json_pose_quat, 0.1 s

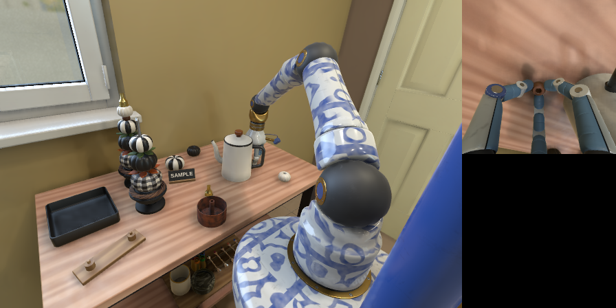R 550 -258 774, 1 4 -100, 1 100 4, 20, tips 0 -19 145, 16 9 145, -14 8 144. Base. Camera -50 359 1258, 68 -56 -47, -62 -78 4
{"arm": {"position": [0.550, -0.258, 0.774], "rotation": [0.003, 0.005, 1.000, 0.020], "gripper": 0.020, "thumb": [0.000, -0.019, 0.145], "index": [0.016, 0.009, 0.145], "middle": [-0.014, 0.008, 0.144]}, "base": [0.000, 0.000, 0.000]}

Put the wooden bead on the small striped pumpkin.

{"arm": {"gripper": 0.005, "thumb": [0.000, -0.017, 0.144], "index": [0.012, 0.007, 0.143], "middle": [-0.010, 0.006, 0.143]}}
